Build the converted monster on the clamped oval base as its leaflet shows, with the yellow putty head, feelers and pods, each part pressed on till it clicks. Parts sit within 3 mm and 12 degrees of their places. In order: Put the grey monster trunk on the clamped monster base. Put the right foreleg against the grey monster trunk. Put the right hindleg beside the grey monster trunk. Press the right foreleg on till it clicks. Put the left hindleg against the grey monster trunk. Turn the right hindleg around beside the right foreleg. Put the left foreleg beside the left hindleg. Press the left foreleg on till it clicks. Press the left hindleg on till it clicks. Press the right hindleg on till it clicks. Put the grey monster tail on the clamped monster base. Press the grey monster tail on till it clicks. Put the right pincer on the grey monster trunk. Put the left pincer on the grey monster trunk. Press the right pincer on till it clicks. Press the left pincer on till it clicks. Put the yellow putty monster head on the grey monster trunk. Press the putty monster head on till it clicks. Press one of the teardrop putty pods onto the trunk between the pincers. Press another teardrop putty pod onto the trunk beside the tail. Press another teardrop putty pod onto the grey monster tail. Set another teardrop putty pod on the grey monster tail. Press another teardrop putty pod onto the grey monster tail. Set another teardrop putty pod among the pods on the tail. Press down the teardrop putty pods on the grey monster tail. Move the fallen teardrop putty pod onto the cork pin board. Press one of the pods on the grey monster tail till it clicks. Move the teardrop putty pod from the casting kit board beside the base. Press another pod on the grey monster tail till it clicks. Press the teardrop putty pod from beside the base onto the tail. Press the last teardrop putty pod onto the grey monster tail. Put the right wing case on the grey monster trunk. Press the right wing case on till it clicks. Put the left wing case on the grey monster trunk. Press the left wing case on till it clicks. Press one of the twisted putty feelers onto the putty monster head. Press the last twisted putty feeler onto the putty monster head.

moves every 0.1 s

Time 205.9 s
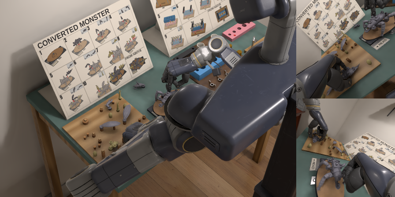C547 R523822562467594487408465481000t521544581i517546624m506543574r490540567l477538560e611799520 L498832504501600500560500420018t515476624i515430625m507456575r490460566l479461560e467765420

R500515501i499503501 Lt500497500i500504500
Ri499502501 Lt500497500i500505500
Ri499503501 Lt500497500i500505500
Lt500499500i501500500
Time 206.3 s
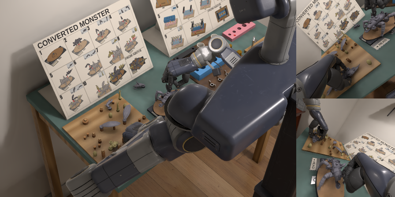C547 R524822562467594487408465481000t521544580i517547624m506543574r490540567l477538560e611799520 L498831504501600500560500420014t515474624i515433626m507456575r490460566l479461560e467765420

Ri499504501 Lt501497499i501504499m500500499
Lt501493498i501508497m500500497r500500497l500500497
Li501509498
R499513501i499503501 Lt500492498m500500497r500500497
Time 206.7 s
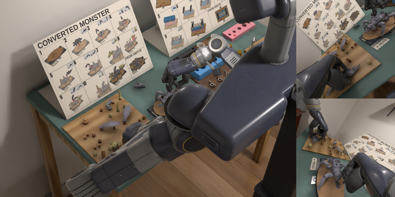C547 R524822562467594487408465481000t521544580i517546624m506543574r490540567l477538560e611799520 L498831504501600500560500420013t515473624i515435625m507456572r490460563l479461557e467765420

R500508501 Lm500500497r500500497l501500498
R500501501e503500504 Lm500500497l501499498
R500494501i499505501 L500497501m500500497r500500497l501499498
R501486501 L500494500t501493499m500500497r500500497l500500498
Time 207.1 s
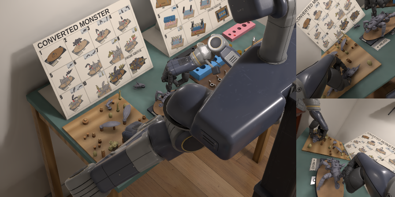C547 R523820563469594487408467481000t521544580i517547624m506543574r490540567l477538560e612799522 L497831504501600500560499420013t515473624i516435625m507456568r490460560l479460555e467765420

R501475501 L501488500
R502468500501499500500i499503501 L501482499m500500497r500499497l500500498
R504470508504491498500i500502501 L501473499e493489502
R507478518507482496500i500501500 L502465501500500501500m500500497l500499498e492489507
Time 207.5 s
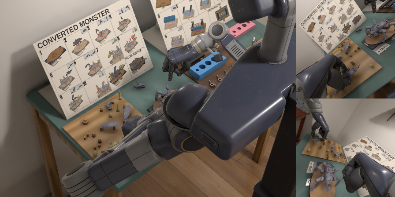C547 R525808566472595489409470471000t521544581i517549625m506543574r490540567l477538560e612797530 L497821504501600500560500420013t515473624i516435625m507456565r490459557l479460552e465762420

R508488527509476495500i500499500 L510464515501500502500e496502524
R510496531510473494500 L519469529502499503500m500499498r500499499l500499499e502517545
R510499532509472494500i500499500 L528481541503497504500e511526564
R510500531508471494500 L534494549503497504500e521528573
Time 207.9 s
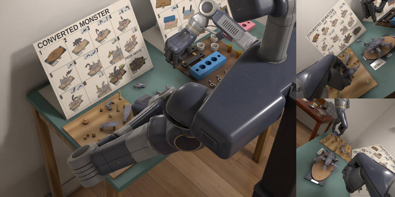C547 R529807579484599493427484434000t521544581i517548625m506543574r490540567l477538560e610785554 L506810519496600504562505422013t515473624i516435625m507455563r490458556l478459551e466767438

R510499531508471493500 L537500552504497504500r499498499e528521573
R510499530507472492500 L537500552504497505500e532513569
R509499526505475493500 L537500552505497505500e535505564
R507500521504479494500 L536500552505497505500e537499559
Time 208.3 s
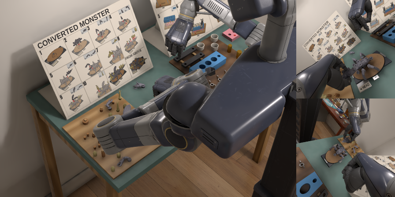C547 R533807592496600498458497409000t521544581i517548625m506543574r490540567l477538560e601769570 L521811542489599508565513426013t515473624i516435625m507455563r490457556l478459551e479774468

R505503514503485496500 L536500553505497505500e539493554
R503506507502491497500 L535500552505497504500e541488549
R502505502501496498500 L533501550505498504500e541487542
R501501500 L529504544505498503500e539488533
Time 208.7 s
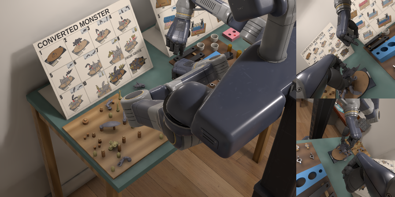C547 R535809596500600500469500405000t521544581i517548625m506543574r490540567l477538560e595762573 L536811565482598512568521429013t515473624i516435625m507455563r490457556l478459551e497769490

L518515527504499502500e526496517
L506524510e512504502
L499523501e504507496
L498515499e501504497
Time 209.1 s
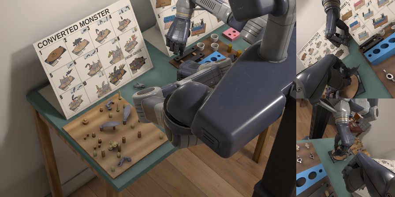C547 R534809596500600500469500405000t521544581i517548625m506543574r490540567l477538560e595762573 L539820570481597514568524431014t515473624i516435625m507455563r490457556l478459551e505770494

L499508499
L500502499
hold
hold
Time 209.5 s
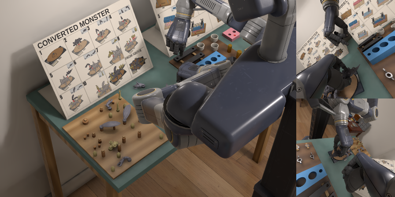C547 R535809596500600500469500405000t521544581i517548625m506543574r490540567l477538560e595762573 L539822570481597515568524430014t515473624i516435625m507455563r490457556l478459551e505770494

hold
hold
R499499497
R499499497 L499499498
hold
